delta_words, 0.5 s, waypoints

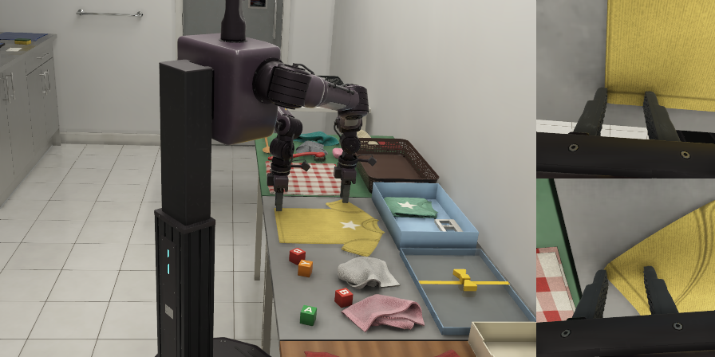R 314 880 2084, -1 100 0, 6 0 -100, 38. L 74 880 1990, -1 100 0, 6 0 -100, 38. Base. Camera 1705, 2 37 93, 100 -4 0

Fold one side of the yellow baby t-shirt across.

R down 6 tipaway 0 L right 1 down 5 away 1 tipaway 0
